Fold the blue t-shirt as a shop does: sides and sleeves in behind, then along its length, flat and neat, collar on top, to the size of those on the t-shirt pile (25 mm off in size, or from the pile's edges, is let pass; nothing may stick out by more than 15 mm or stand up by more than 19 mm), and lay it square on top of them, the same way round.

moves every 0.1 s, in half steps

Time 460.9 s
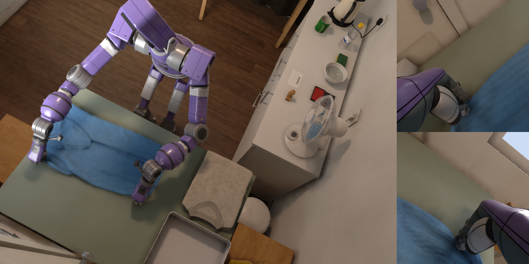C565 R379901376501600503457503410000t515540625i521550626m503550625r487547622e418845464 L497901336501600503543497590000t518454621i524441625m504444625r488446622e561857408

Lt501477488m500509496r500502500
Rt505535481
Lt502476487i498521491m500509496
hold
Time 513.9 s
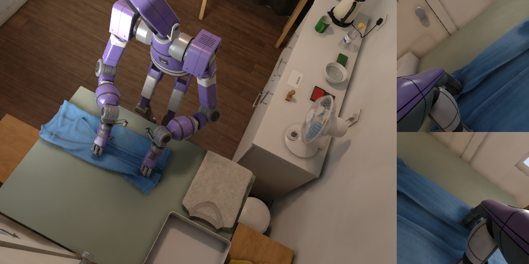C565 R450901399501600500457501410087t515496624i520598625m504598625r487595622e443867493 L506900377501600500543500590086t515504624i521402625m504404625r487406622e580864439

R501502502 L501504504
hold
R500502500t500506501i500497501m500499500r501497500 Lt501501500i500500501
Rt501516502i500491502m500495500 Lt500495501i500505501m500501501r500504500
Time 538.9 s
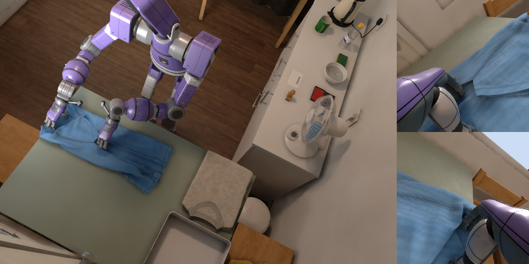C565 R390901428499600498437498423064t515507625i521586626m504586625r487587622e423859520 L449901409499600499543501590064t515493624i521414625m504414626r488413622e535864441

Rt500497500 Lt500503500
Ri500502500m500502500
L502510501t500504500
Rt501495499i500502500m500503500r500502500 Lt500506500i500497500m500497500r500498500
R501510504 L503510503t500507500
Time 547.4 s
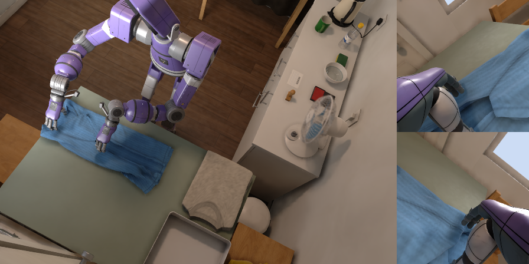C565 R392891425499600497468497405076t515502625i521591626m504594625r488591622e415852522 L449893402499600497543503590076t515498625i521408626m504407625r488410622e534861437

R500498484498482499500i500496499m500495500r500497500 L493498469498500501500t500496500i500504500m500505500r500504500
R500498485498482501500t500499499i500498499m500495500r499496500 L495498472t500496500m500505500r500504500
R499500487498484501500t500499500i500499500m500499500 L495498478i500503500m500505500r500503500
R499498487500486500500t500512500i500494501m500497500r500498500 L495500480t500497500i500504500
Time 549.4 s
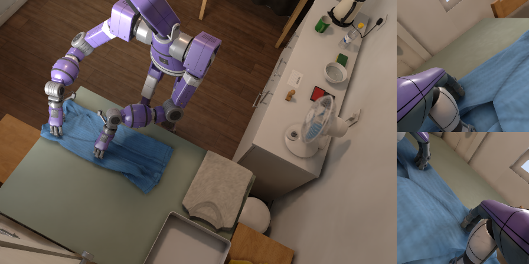C565 R393901421500600496497496400062t515508625i521585626m504585625r488583622e414851517 L446901395498600496543505590060t514490624i521415626m504415625r488414622e532860437

R499510496498502499500t500499500i500502500m500502500r500505500 L501512496501500498500t502504500i501498500m500497500r500499500
R499510496498504499500t500493500i500506500m500507500r500507500 L499512496t502508500i501494500m500494500r500496500
R499510496t500497500i500501500m500503500r500502500 L499512496t502505500i501497499m500497500r500499500
R497510495501504498500t501492500i500506500m500507500r500506500 L499512496t502509500i500493499m500492500r500495500
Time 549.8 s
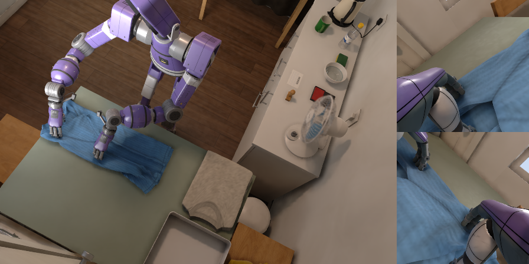C565 R393901420500600496496496400072t514503625i521590625m504591625r488591622e414852516 L446901394498600496543504590068t515494624i521411626m504411625r488412622e531860436

R497510497500504500500t501495500i500501500m500502500r500502500 L499512496t502507500i500497499m500496500r500499500
R499510498500504500500t501491499i500505500m500506500r500506500 L499512498t502511500i500493500m499491500r500495500
R499510498500504500500i500502500m499504500r500502500 L499512498t502508500i500500501m499496500r500499500
R499510498498506499500t501489499i500506500m499508500r500505500 Lt502512499i500497501m500492500r500495500
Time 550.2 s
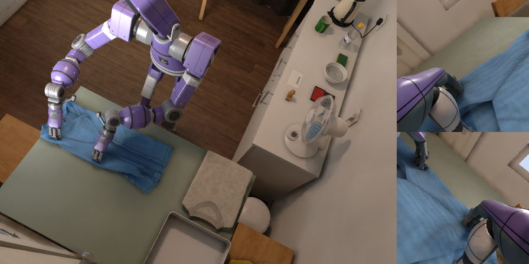C565 R393901419500600497493497400081t515499624i521594626m504595625r488596622e415852515 L445901393498600496543504590078t514498625i521405625m504404625r488408622e530859436

R498510499t501492499i500502500m499504500r500501500 L501512498500500500500
R498510499500504500500t501489498i500506500m500507499r500505500 L501512498t503514498i500496500m500493499r500495500e504496493
R498510499500504500500t501489498i500503500m500503500 L501512498t502513497i499496499r500496500e505494487
R498510499500504500500t501488497i500504500r500505500 L501510498t502512497i499495499m500495499r500496500e504496491
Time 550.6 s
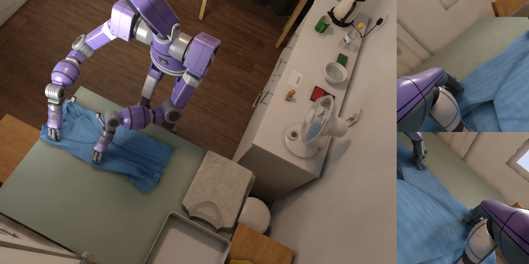C565 R392901418499600497490496401094t515492624i521600626m504602625r488600622e415852514 L445901392498600497543504590091t515507624i521403626m504398624r487403622e530858434

R498508499500504500500i500502499 L501510498t502510497i499494499m500496500r500496500
R496508499500504500500t501491496i500505499m501503500r500504499 L499510498t502510497i500494499m500496500r500496500
R497508497500506500500t501495498i500503499m500502500r500501499 L499508498t501506499i500496500m500498501r500498500
R497506497t501493497i500506498m500506500r500504500 L499508498t501507497i501495499m500497500r500497500
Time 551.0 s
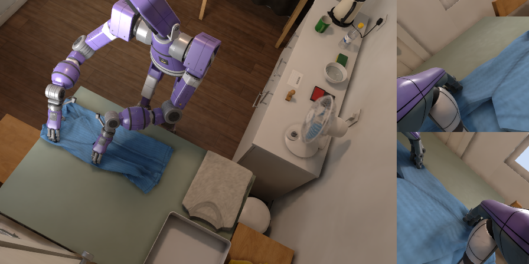C565 R392901417499600497487496401096t515485621i521604625m505602625r488604621e416853513 L445901391498600497543504590096t516513622i520397625m504395624r487399622e530857434

R497506497501504498500t501496498m500507500r500503500 L499508498t501505498m500497501
R497506497501504498500t501498499m500507500 L499508498t501503498m501498500
R497506495501506498500t503501500i500500501m499506499 L499508498t501499500i500499499e500492492
Rt503504501i500498501m499505499 L499508498t501496501i500500499m501500500e501492490
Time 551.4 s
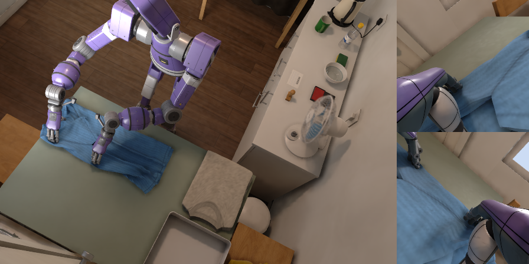C565 R391901417500600496485496401096t516481620i521608623m505606626r488607621e416853513 L444901391498600496543504590096t516516621i521395625m504394625r487397622e530856433

R499504498502502501500t503505502 L499506498502500499500t501493503
Rt502505502 L501506498t501491503m500501501
R498504499t502506502m499501500 Lt501489503
Rt502507502 Lt501488503m500501501
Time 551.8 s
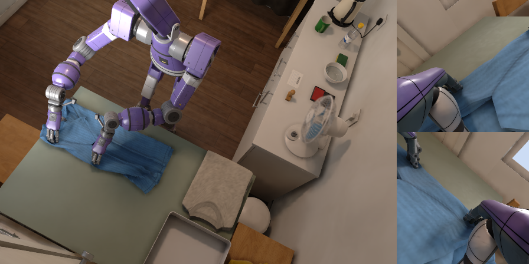C565 R391901417499600497484497401096t519484621i521606624m504609625r488607621e416853513 L444901391498600497543504590096t516512623i521397625m504395625r487397622e530856432

Rt501508502m499500500 Lm500502500
Rt500507502m500499500 Lt500492502i501497499
Rt499507501 Lt499494501
Rt499505501m500498500 Lt499495501m500503501
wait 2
Rt499503501m500498501 Lt498495500m500504500
Rt498504501
Rm500497501
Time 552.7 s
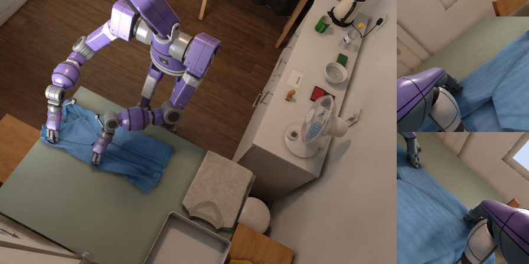C565 R391901416500600497484497401096t519489622i521606624m504608625r488607621e416853512 L444901391499600497543503590096t515508623i521397625m504396625r487397622e530855432

Rt498504500
Rt497503500 Lt499497501
Rt497503501 Lm500504501
Rt497502500m500497500
hold
hold
Rm500498501
Rt497503501
hold
hold
Rt496503500 Li500498499
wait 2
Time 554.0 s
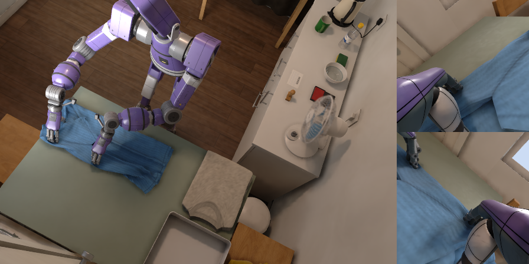C565 R391901416499600497484497401096t516491622i521606624m504606626r488607621e416853512 L444901391498600497543504590096t515508623i521398625m504397625r487397622e530855432

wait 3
Rm500498500
Li500496498
Li501495497
Li501494497
Li501494497
Rm500499500 Li500494497m500503500
Li500494497
Li500494497
Li500494497
Lt500498500i500496498
Li500501500
Li500502501m500502501
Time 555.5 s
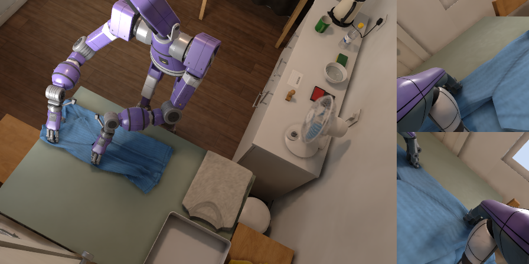C565 R391901416500600497484497401096t516491622i521606624m504606625r488607621e416853512 L444901391499600497543503590096t515507623i521395624m504397625r487397622e529855432

hold
hold
Li500501500
Rm500498501
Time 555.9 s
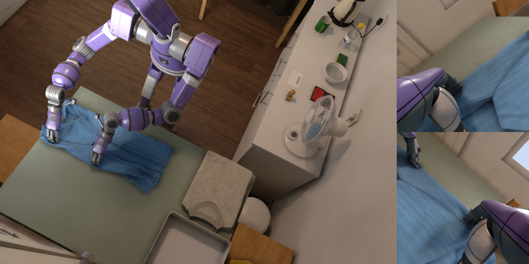C565 R391901416499600497484497401096t516491622i521606624m504606625r488607621e416853512 L444901391498600497543504590096t515508623i521397625m504397625r487397622e530855432

hold
hold
R498488499 L502492501m501501500
R498472501t497504501i500498501m500495500r500497500 L502476501t500495502i500503501m501504500r500502500
R497460503500502500500t499502501m500496500r500498500 L503464505t500497502
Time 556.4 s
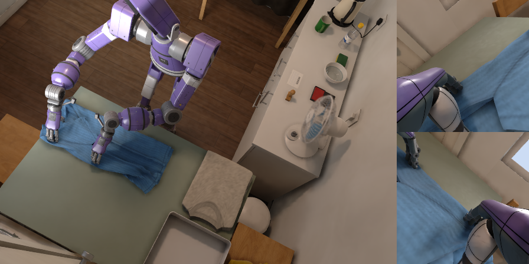C565 R391899416500600497484497401096t513492622i521605624m504604626r488606621e415852513 L444899391499600497543503590093t515506624i521398625m505398626r487397622e530855432

R497460510502502499500t501502502i500496501r500496500 L506462510502500499500t500499501i500504500m500503499r500503500
R499462512502504499500t502500502 L507466512t500501500i500502500m499501500
R497464512t502501501i500496500m500497499r500496500 L505466512502500499500t500499500i500501500m499502500r500502500
R497464512502504499500 L507468514502500499500t500498500i500501500r500503500
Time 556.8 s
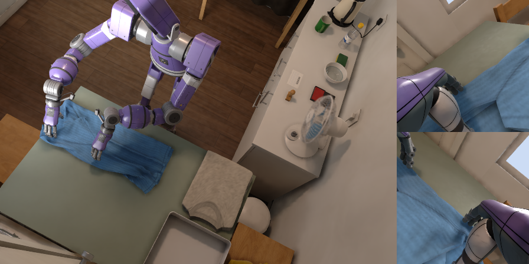C565 R391890419500600498482498402092t515493625i521601625m504601625r488602621e413850515 L446891393499600498543502590089t515505625i521401625m504402625r487400622e531855431

R496464514504504499500t500502500i500498500m500499500r500497500 L506468516502500499500t500489501i500506501m500504500r500505500
R492470523504504499500t500502500i500498500m500499500r500498500 L504472524504502499500t500498500i500504500r500504500
R487478534502504499500t500508501i500495501m500497500r500497500 L503478530505506497500t500492501i500505501m500503500r500504500
R484482539502506499500t500502500i500498500m500499500 L501482535503508497500t500503499i500499499m500502500r500501500
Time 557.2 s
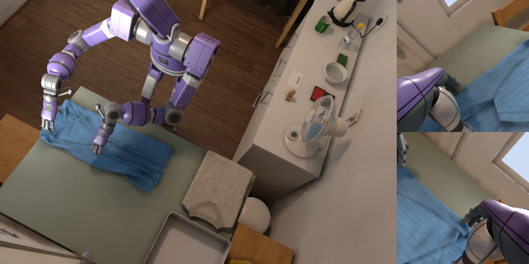C565 R389884423501600500479500402085t515497625i521597625m504599625r488599621e411847518 L447885398500600501545499589078t515499625i521406626m504405625r488405622e531855431

R482482539504506499500t500510501i500494501m500496500r500497500 L501482537502506499500t499500500i500499500r500503500
R484484539504506499500t500499499i500500499 L503482538502506499500t500490500i500506500m500504500
R484484539504506499500t500505500i500497500r500497500 L503480536505508497500t500499499i500503500m500504500r500504500e499498498
R484482539504506499500t500497499i500501499m500498500 L501480535505508497500t500500499
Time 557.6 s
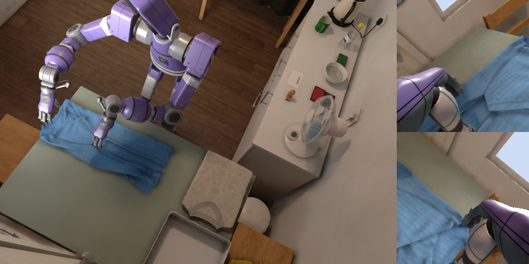C565 R385880432501600503474503403077t515502625i521594625m504595625r488596621e408843525 L447881406502600503550497587068t515492625i521410626m504409625r488408622e531856431

R484482539502506499500t500505500i500497500m500497500r500497500 L502480533502506499500t500502499i500502499m500503500r500504500
R483482541502506499500t500511500i500493500m500495500 L503480538502506499500t500497500i500501500m500501500
R484482539504506499500t500499500i500499500m500499500r500497500 L503480536503506497500t501486500i500506500m500504500r500504500
R482482539504506499500t500497499i501500500m500499500 L501480535505508497500t500498500i500503500m500503500r500502500
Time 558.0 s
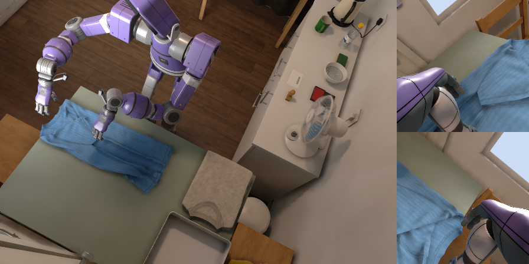C565 R382876440502600505470505405066t515509625i521589625m504591625r488592621e407839532 L448877413503600504553495584065t515492625i521411626m504412625r488412622e530856432

R484484539504506499500t500495499i500501500m500498500r500497500 L501480535505508497500t500493500i500505500m500503500r500503500e496492493
R483482541504506499500t500499500i500499500 L503480536502506499500t499503500i500501500m500502500e496490491
R484482537502506499500 L502480533502506499500t500495500i500502500e495488488
R490490524502504499500 L500490523t500503500i501500500e496492491
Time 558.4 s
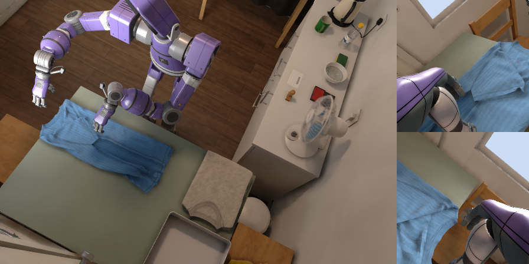C565 R378872448503600507466508406071t515504624i521590625m504589625r488590621e406835538 L448873421505600506557492582058t515488625i521415626m504415625r488415622e529854431

L500496508e497496495
hold
hold
R500500500 B500500501
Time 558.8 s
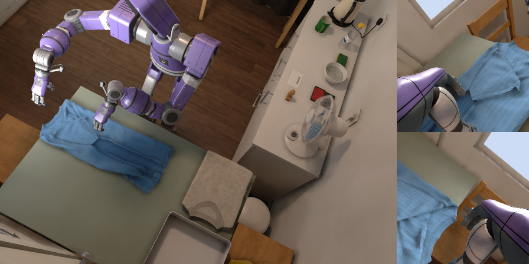C565 R378872449503600508465509407070t515504625i521590625m504589625r488590621e405834538 L448872422505600507558492581060t515490625i522416626m504415625r488415622e528854430

B500500507
B501499518
B501498531
B502498544
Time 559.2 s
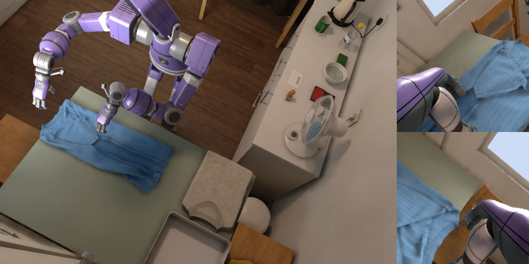C565 R381872443503600508470509405070t515504625i521590625m504589625r488590621e404834533 L452872418505600507554492584060t515490625i522416626m504415625r488415622e532854430

B503498555
B503497565
B503497573
B503497578
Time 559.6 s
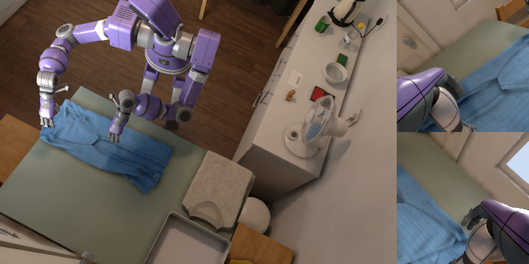C565 R394872417501600509488509401070t515504625i521590625m504589625r488590621e400834510 L468872407503600508538491592060t515490625i522416626m504415625r488415622e544854433

B504497578
B504497577
B503497575
B503497572
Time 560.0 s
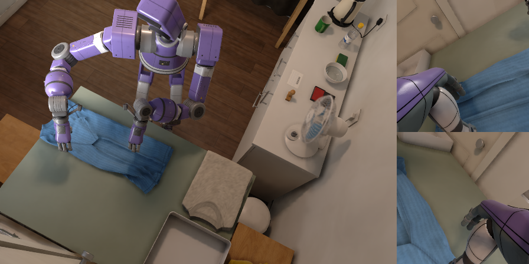C565 R416872390499600509510509401070t515504625i521590625m504589625r488590621e401834482 L491872396501600508516491598060t515490625i522416626m504415625r488415622e559854440

B503497563
B503498554
B502498543
B501499530
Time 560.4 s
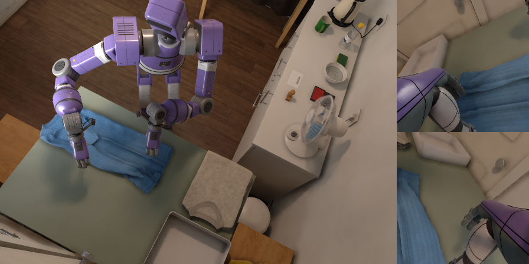C565 R435872374498600509526509404070t515504625i521590625m504589625r488590621e405834462 L508872392500600509500491600060t515490625i522416626m504415625r488415622e568854446

B500499518
hold
hold
hold
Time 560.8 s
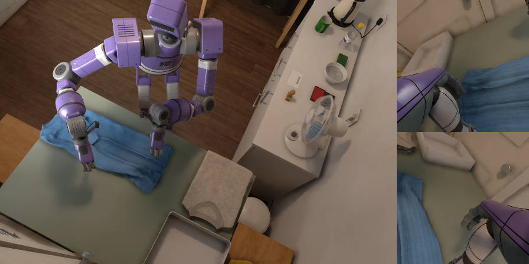C565 R439872372498600508529509405070t515504625i521590625m504589625r488590621e407834459 L511872392500600509497491600060t515490625i522416626m504415625r488415622e570854448

hold
hold
R500494500 L500494500e490502508
R501476498498500499500e496472501 L501476498498500499500e469502525
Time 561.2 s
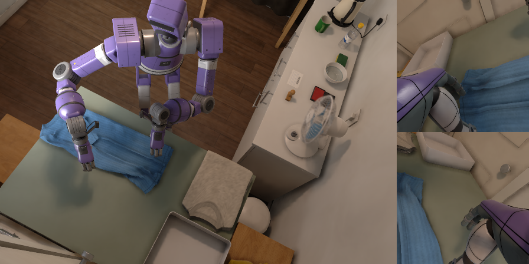C565 R439871371498600508529508405070t515504625i521590625m504589625r488590621e407834459 L511871392500600508497492600060t515490625i522416626m504415625r488415622e569854448

R501460498e493450502 L499460498e454490542
R498458499e497446503 L500458500498500499500e448480549
R499474502e499458502 L499474502500500500500e450484549
R499496502502500501500e500476500 L499498502502500501500e454502544
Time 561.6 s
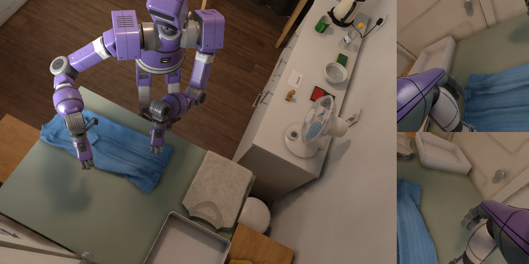C565 R439864371498600507529508405070t515504625i521590625m504589625r488590621e406824459 L511864392499600508497492600060t515490625i522416626m504415625r488415622e559851457

R499508502e500492500 L499510502e468510527
R499506502502500501500
R500498500
hold
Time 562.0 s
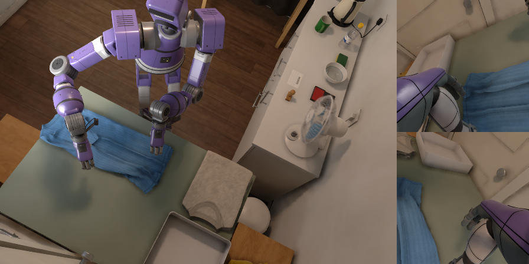C565 R439865372498600508529509405070t515504625i521590625m504589625r488590621e406823459 L511865392499600508497492600060t515490625i522416626m504415625r488415622e555852461

R502498499t500501500i500499500
R511502497498496499500t500503500i500497500m500499500 L504500501500496500500
R522504493498490499500t500501500i500499500 L507504504500492500500r500501500e513500497
R534508488499486498500t500502500i500498500m500498500 L509508504498490499500i499500500m500501500e519500497
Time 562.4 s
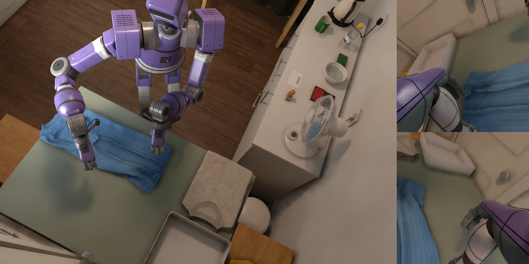C565 R442865371497600508533508406067t515506625i521588625m504589625r488590621e407824458 L512865393499600508493492599060t515490625i522416626m504415625r488415622e556852460

R541508486499484498500t500500499i499500500m500499500r500499500 L512510503497490497500e519502499
R547510485499480498500i499500500 L514510504497488497500e516502502
R550512484499478498500t500501500i500499500r500498500 L513510505498486499500i500501500e516504502
R554514483497476497500i501500500 L514512508498484499500t500496500i500502500m500501500e516504502
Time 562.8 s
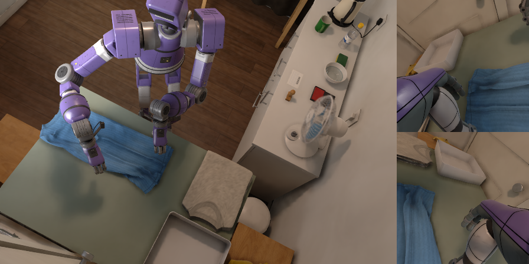C565 R452868367498600506547506412066t515506624i521587625m504588625r488588621e411828453 L515868394500600506484494599059t515490625i521416626m504416625r488416622e560853461

R556514482497476497500i501499500m500499500r500498500 L517514506496482499500t500500499i500501500e515504504
R559512478497476497500 L517514506496482499500e515502504
R561514479497474497500t500501500i500498500m500498500 L517516506496482499500t500501500r500501500e515502504
R563516479497474497500t500504500i500497500m500499500 L519516507497482497500e518502501
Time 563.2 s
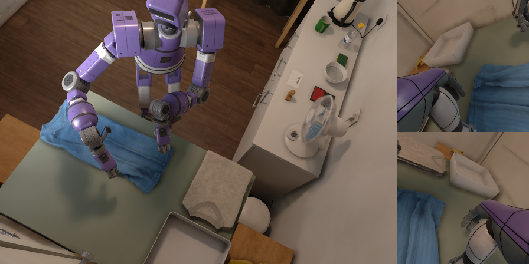C565 R465871363499600504563503422064t515507624i521586625m504586625r488587621e419832447 L518871395500600503471497596058t515490624i521417626m504417625r488416622e563854462

R565514480497474497500t500501500i500498500m500499500r500498500 L519514507497480497500e522498495
R565516480497472497500t500505500i500497500m500498500 L517514506498480499500e522496493
R566516478495472497500t500501500i500499500 L519516507496482499500e522496493
R566516478495472497500t500504500i500498500m500499500 L518516509497482497500i500501500m500501500e516500500
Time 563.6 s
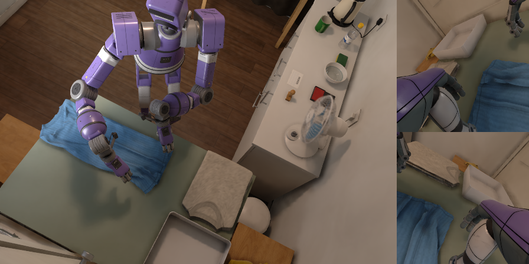C565 R478874358501600501577500436058t515511624i521583625m504585625r488585621e428835439 L522874396501600500458500591058t515489624i521417626m504417625r488416622e568853461

R563514479497474497500t500499500i499500500m500498500r499499500 L518514509497482497500t500499500r500501500
R561512479497474497500i499500500 L517514506496482499500t500496500i500502500
R557514480497476497500t500499500i500499500r500498500 L515516506498482499500t500499500i500501500
R556514482497476497500i501500500 L515514506498482499500
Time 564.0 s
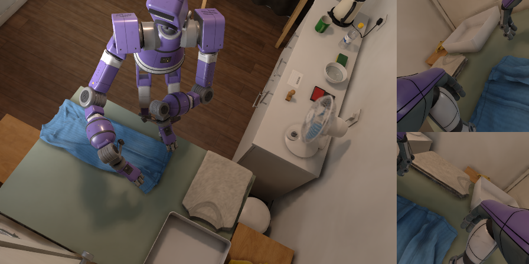C565 R491877354503600500588497452057t515511624i521583625m504583625r487584621e439836432 L526877398502600499446502584054t515487625i521418626m504417625r488417622e569854463

R552512484497478497500 L513512505496484499500
R547510485499480498500t500501500i500499500m500499500 L513512505497486497500
R543510486498482499500r500499500 L513510505499488498500
R536508487498484499500t500504500i500497500 L509508504498490499500
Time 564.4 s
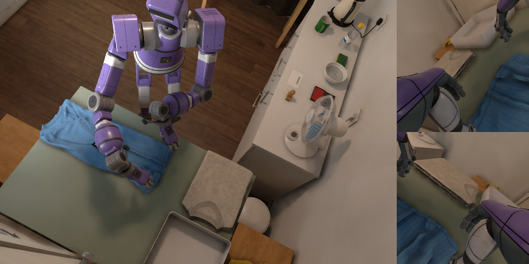C565 R501879351504600499594496465056t515511624i521582625m504582625r488583621e448835426 L529879399504600497438505578055t515488624i521418626m504417625r488417622e568856464

R532508490499488498500t500501500i500499500 L509508504498492499500
R518504494499494498500
R507502498i500501500 L502502501500498500500
hold
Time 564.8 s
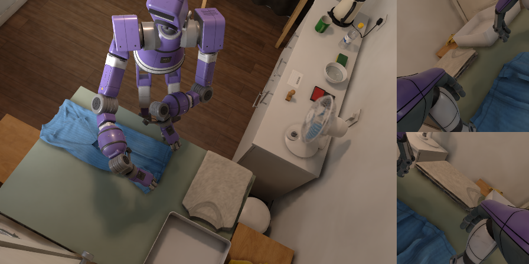C565 R505880350506600498595494469054t515512624i521581625m504582625r488583621e453834424 L530880399504600496436505576055t515488624i521418626m504417625r488417622e568856465

hold
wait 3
R498500501
hold
hold
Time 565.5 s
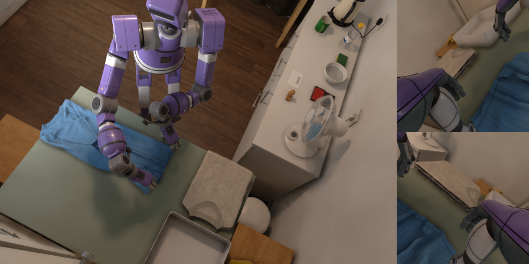C565 R504880350505600498595494469055t515512624i521582625m504582625r488583621e452834424 L530880399504600496436505576055t515488624i521418626m504417625r488417622e568856465

hold
R502512499501498502500 L502510499
R505524497501498504500 L503522497501500502500
R507532496501500504500 L505532495503500503500
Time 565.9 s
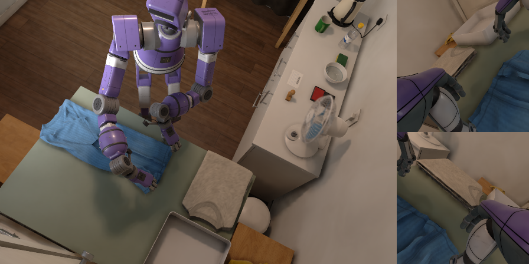C565 R505883350504600499595496470055t515512624i521582625m504582625r488583621e454834423 L530883399503600497436504576055t515488624i521418626m504417625r488417622e568857466

R510536494501500504500 L507538496505500503500
R512542495500500506500 L507542496505500503500
R510544494502500507500 L508544494503498505500e509502506
R509544496502500507500 L508542494503498505500
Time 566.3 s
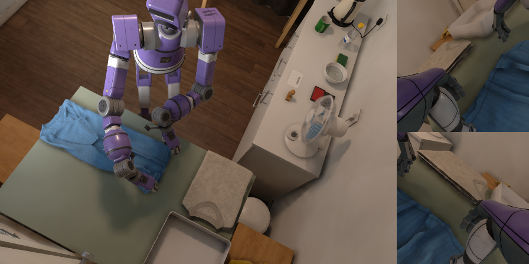C565 R506892349500600500595501470055t515512624i521582625m504582625r488582621e460834422 L531892398500600500435500576055t515488624i521418626m504417625r488417622e569858468

R510540494 L508540494503500503500
R507538496501500504500 L505536497503500503500
R505528495501500504500 L505528497503500503500
R504522499 L502522499
